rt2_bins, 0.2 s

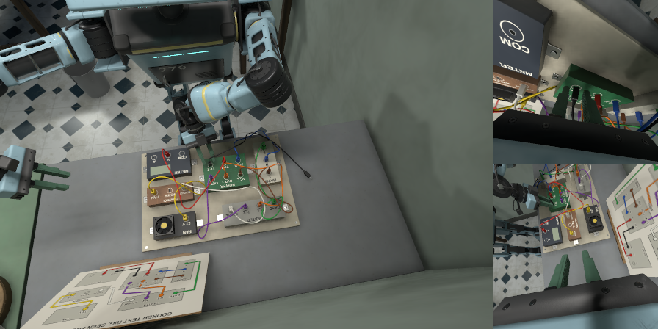R 529 -333 295, 0 57 -82, 100 -1 0, 25. L 417 23 65, 60 16 -79, -26 97 0, 25. Base. Camera 838 93 932, -40 7 -91, 16 99 0

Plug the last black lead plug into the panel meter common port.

0 128 128 128 128 128 128 197 113 124 148 129 129 129 197 128 128 128
